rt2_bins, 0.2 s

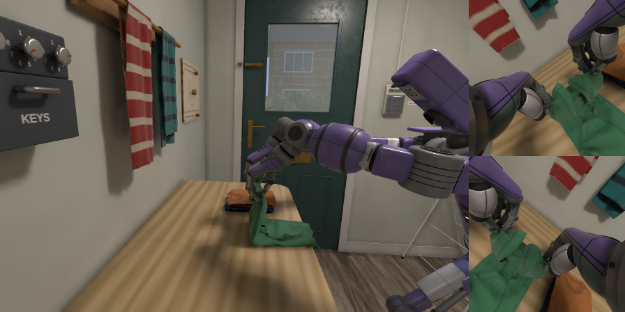R 722 -70 167, 1 6 -100, 99 14 1, 0, tips 15 44 122, 20 59 126, 3 57 125, -13 52 121. L 717 59 167, 0 -6 -100, -99 14 -1, 0, tips 17 -45 121, 23 -56 125, 4 -54 124, -13 -51 122. Base. Camera 760 788 449, 5 -98 -21, -100 -6 2

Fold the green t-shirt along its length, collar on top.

0 118 128 121 129 126 128 255 128 128 128 128 128 128 128 128 128 128 128 128 118 129 121 128 126 128 254 128 128 128 128 128 128 128 128 128 128 128 128 128 128 128
